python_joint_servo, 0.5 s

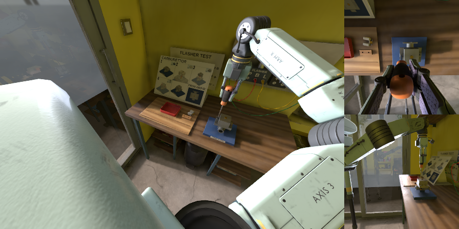R joints 26 110 -72 85 -72 108 49, 719 180 1048, 2 1 -100, 27 -96 0, 31. Torso joints 617. Base. Camera 215 56 1351, 53 50 -69, 69 -73 0
arm.servo_j([0.446, 1.913, -1.256, 1.477, -1.259, 1.883, 0.859])
arm.gripper.move(0.031)
torso.move(0.617)
base.move(0.000, 0.000, 0.000)

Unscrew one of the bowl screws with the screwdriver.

arm.servo_j([0.443, 1.894, -1.249, 1.481, -1.252, 1.883, -0.359])
arm.gripper.move(0.022)
